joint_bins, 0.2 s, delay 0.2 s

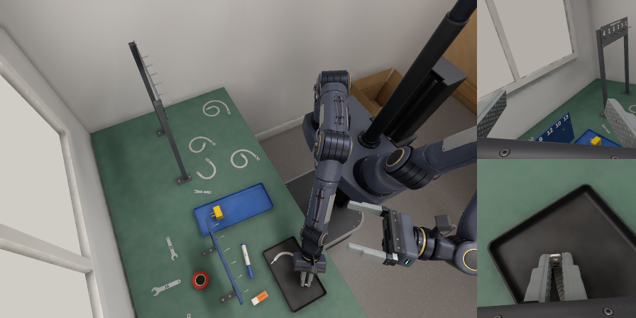R joints -51 94 -9 61 32 4 140, 459 335 23, 31 51 -80, 86 -52 0, 12. L joints 31 -7 -7 115 75 75 43, 420 282 529, 71 -70 -7, -68 -67 -30, 110. Torso joints 584. Base. Camera 735 328 1144, -23 -45 -86, -89 45 0

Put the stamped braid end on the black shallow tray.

128 128 128 128 128 128 128 75 128 128 128 128 128 128 128 255 128 128 128 128
